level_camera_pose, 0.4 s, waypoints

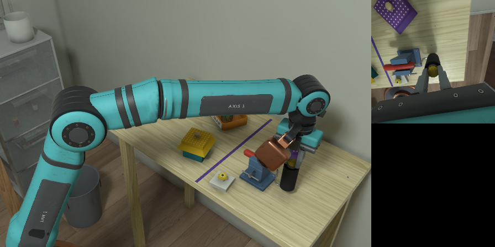R 297 762 786, 0 100 0, 81 0 -58, 23. Camera 902, 0 62 78, 100 1 0
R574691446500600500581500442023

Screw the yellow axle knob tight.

R574691446500600500570500428014
